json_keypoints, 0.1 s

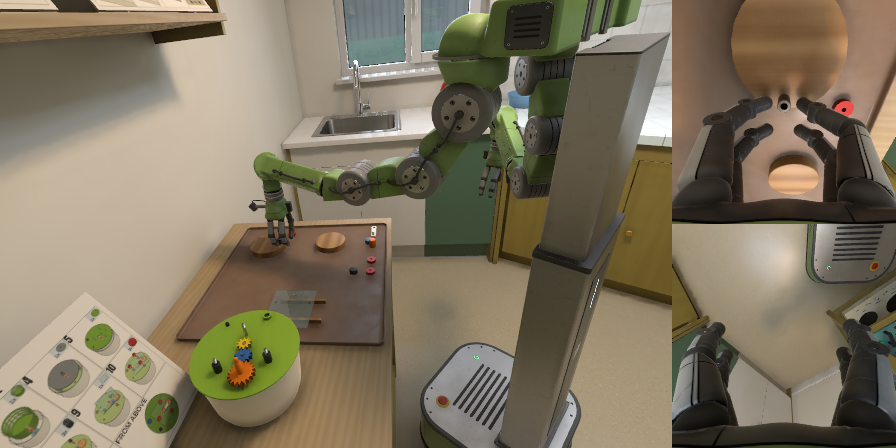R 251 -385 35, 0 0 -100, 0 100 0, 126, tips 18 -74 147, 18 74 147, -18 74 147, -18 -74 147. L 623 344 44, 0 0 -100, 58 -81 0, 26, tips 18 21 146, 18 -21 147, -18 -21 147, -18 21 147. Base. Camera -267 874 647, 66 -57 -49, -69 -71 -12
{"right": {"points": [251.6, -384.8, 154.6, 251.4, -457.8, 34.6, 251.5, -311.7, 34.6], "thumb": [18.4, -73.9, 146.7], "index": [18.4, 73.7, 146.7], "middle": [-18.4, 73.7, 146.7], "ring": [-18.4, -73.7, 146.7]}, "left": {"points": [623.2, 344.2, 164.3, 636.6, 325.8, 44.2, 609.9, 363.1, 44.3], "thumb": [18.1, 21.0, 146.4], "index": [18.4, -20.8, 146.7], "middle": [-18.4, -20.7, 146.6], "ring": [-18.4, 20.6, 146.6]}, "base": [0.0, 0.0, 0.000]}

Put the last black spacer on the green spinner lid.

{"right": {"points": [251.6, -384.7, 154.6, 251.5, -457.8, 34.6, 251.5, -311.7, 34.5], "index": [18.4, 73.6, 146.7], "middle": [-18.4, 73.6, 146.7], "ring": [-18.4, -73.6, 146.7]}, "left": {"points": [622.4, 344.7, 163.3, 634.6, 326.6, 43.4, 609.8, 361.2, 43.2], "thumb": [18.1, 19.0, 146.4], "index": [18.4, -17.8, 146.7], "middle": [-18.4, -17.8, 146.6], "ring": [-18.4, 17.6, 146.6]}, "base": [0.1, -0.1, 0.000]}
